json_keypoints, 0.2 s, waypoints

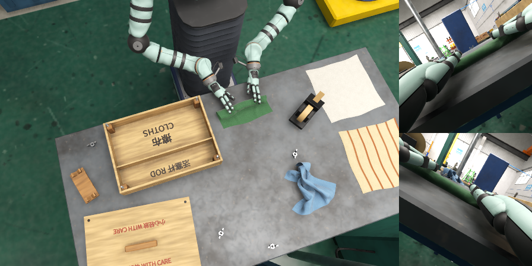R 465 -53 818, 46 36 -81, 87 -2 49, 25, tips 47 87 62, 22 121 81, 5 130 84. L 460 54 818, 46 -35 -81, -87 -3 -49, 26, tips 46 -88 62, 22 -121 81, 4 -131 83. Base. Camera 958 -358 2091, -29 10 -95, 31 95 1
{"right": {"points": [409.5, -96.0, 915.0, 445.3, -52.5, 806.6, 484.9, -53.5, 828.8], "thumb": [46.8, 87.4, 62.2], "index": [22.2, 120.9, 80.9], "middle": [4.6, 129.9, 83.6]}, "left": {"points": [404.1, 95.7, 915.5, 439.6, 52.9, 806.8, 479.6, 54.1, 829.0], "thumb": [46.4, -87.6, 62.3], "index": [22.5, -121.0, 80.8], "middle": [4.3, -130.9, 83.0]}, "base": [0.0, 0.0, 0.000]}

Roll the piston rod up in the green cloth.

{"right": {"points": [420.5, -96.0, 913.4, 456.0, -52.4, 805.1, 495.1, -53.4, 826.7], "thumb": [47.0, 87.7, 62.4], "index": [22.1, 120.5, 81.4], "middle": [3.4, 128.7, 85.9]}, "left": {"points": [416.2, 95.7, 914.0, 451.7, 52.7, 805.5, 490.4, 53.9, 826.7], "thumb": [46.5, -87.8, 62.5], "index": [22.2, -120.6, 80.6], "middle": [3.5, -128.5, 87.0]}, "base": [-0.1, 0.0, 0.000]}
